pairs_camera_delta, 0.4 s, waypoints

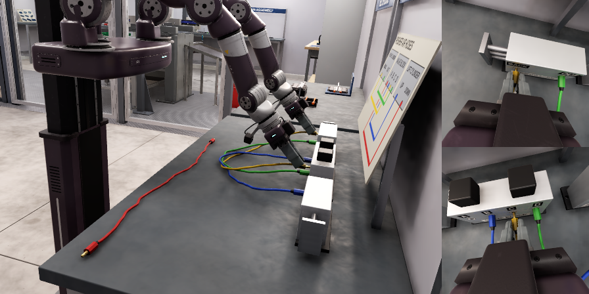R 219 41 1066, 59 80 9, -28 31 -91, 13. L 329 -64 1372, 60 80 7, -30 30 -91, 13. Base. Camera 449, 6 -94 -34

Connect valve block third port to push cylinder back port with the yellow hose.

R: position x=+8 y=-1 z=-2 rotation rx=-0.5 ry=+1.3 rz=-1.8 grip=-13 | L: position x=+5 y=+1 z=-2 rotation rx=-0.1 ry=+0.3 rz=-0.2 grip=-13 | base forward=+0 left=+0 turn_left=+0.0
